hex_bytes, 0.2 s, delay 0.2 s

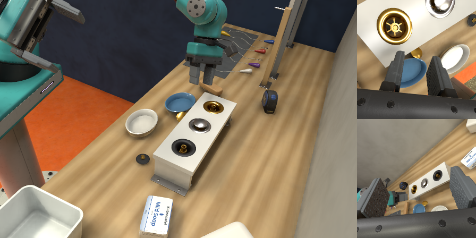R -188 248 495, 93 26 -26, -37 64 -67, 94. L 105 462 735, -4 90 -43, -90 -22 -38, 37. Camera 612, 5 64 76, 100 -8 0

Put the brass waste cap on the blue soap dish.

80080080080080080000073B8FB8809078B78AE804
